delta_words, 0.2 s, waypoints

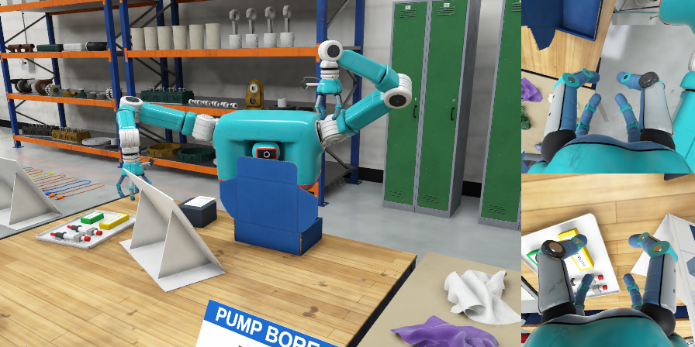R -484 524 1649, 0 100 0, 10 0 -99, 77, tips 0 -45 123, 45 0 123, 0 45 123, -45 0 123. L 229 229 1557, 0 100 0, -50 0 86, 36, tips 0 25 123, 25 0 123, 0 -24 123, -24 0 123. Base. Camera 1454, -1 26 96, 100 2 0

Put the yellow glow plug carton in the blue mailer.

R left 47 down 35 near 5 ccw 13 open 1t500500500i500500500m500500500r500500500 L near 1 tipaway 0 open 1i499500500m500500500r500500500 B500500500
